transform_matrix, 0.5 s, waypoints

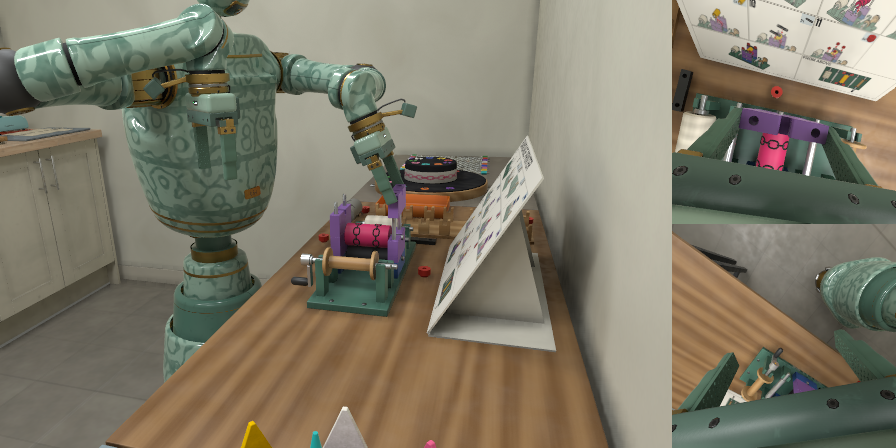R 363 -330 260, 0 0 -100, -90 43 0, 110. L 571 -67 180, 38 10 -92, 26 -97 0, 89. Base. Camera 981 -959 424, -50 81 -30, 86 51 -3
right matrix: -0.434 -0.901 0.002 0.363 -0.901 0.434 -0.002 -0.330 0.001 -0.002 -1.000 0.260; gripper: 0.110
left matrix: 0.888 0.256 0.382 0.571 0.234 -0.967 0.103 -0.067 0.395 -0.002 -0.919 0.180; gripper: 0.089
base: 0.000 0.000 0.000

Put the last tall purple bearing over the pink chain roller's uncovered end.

right matrix: -0.434 -0.901 0.002 0.363 -0.901 0.434 -0.001 -0.331 0.001 -0.002 -1.000 0.260
left matrix: 0.888 0.254 0.383 0.571 0.233 -0.967 0.101 -0.066 0.396 0.000 -0.918 0.134; gripper: 0.081
